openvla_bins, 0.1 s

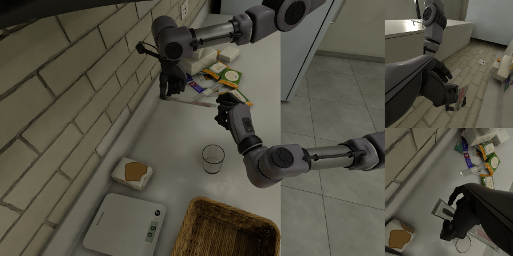R -89 -99 685, -16 95 27, 27 -22 94, 22, tips 15 20 109, 23 72 109, 5 44 66, -12 42 59, -28 39 53. L 86 -56 597, -61 -31 73, -17 95 26, 39, tips 15 -20 125, 23 -74 125, 5 -73 125, -11 -40 66, -27 -37 60. Base. Camera 1587, -2 -63 -77

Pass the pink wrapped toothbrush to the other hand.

128 128 128 128 128 128 20 128 128 128 128 128 128 128 128 128 128 128 128 128 128 128 128 128 128 128 128 128 102 128 128 128 128 128 128 128 128 128 128 128 128 128 128 128 128 128 128
